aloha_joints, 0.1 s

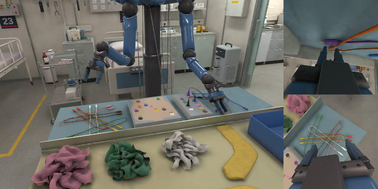R joints 42 3 122 0 -88 0, 431 -531 223, 45 -40 -80, -67 -74 0, 94. L joints 0 13 67 -17 -34 -158, 669 248 24, 73 16 -67, -21 98 0, 26. Torso joints 805. Base. Camera 1573 -434 630, -89 17 -42, 20 98 -3
[-0.005, 0.233, 1.166, -0.290, -0.589, -2.752, 0.28, 0.733, 0.054, 2.131, -0.001, -1.540, -0.003, 1.00, 0.805, 0.000, 0.000, 0.000]

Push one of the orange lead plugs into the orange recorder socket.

[-0.005, 0.237, 1.148, -0.294, -0.576, -2.748, 0.28, 0.732, 0.055, 2.131, -0.001, -1.540, -0.002, 1.00, 0.805, 0.000, 0.000, 0.000]
